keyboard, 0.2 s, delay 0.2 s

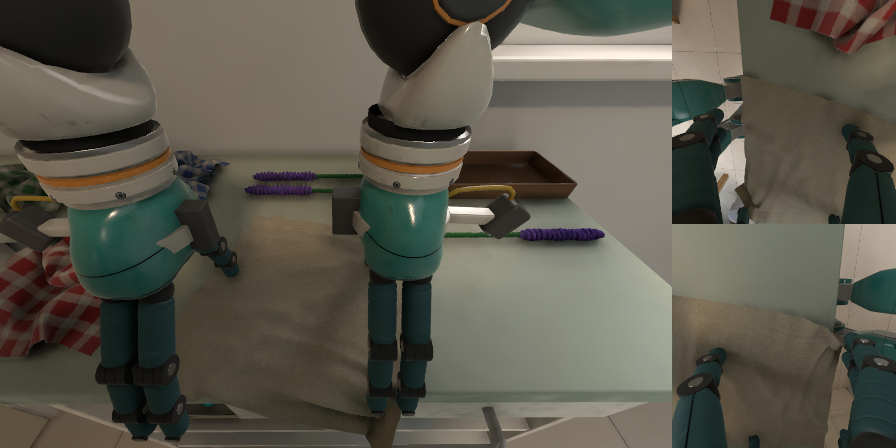R 43 227 127, 0 100 -8, -1 -8 -100, 126, tips 0 -74 146, 12 74 147, -12 74 147. L -124 227 112, -1 100 -9, 1 9 100, 126, tips 0 75 145, 12 -73 147, -12 -74 147. Base. Head 0 42. Camera 1049, 0 67 74, 100 0 0

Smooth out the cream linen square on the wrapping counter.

R> a1 w12 thumb 0 -1 0 L> a2 r1 w1
